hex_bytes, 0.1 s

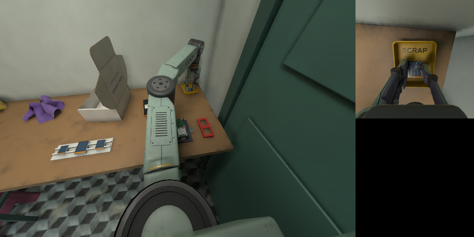R 82 445 687, -4 100 7, 97 2 25, 33. Base. Camera 470, 0 74 67, 100 0 0

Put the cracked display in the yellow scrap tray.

7FF7FE805800800800A39800800800
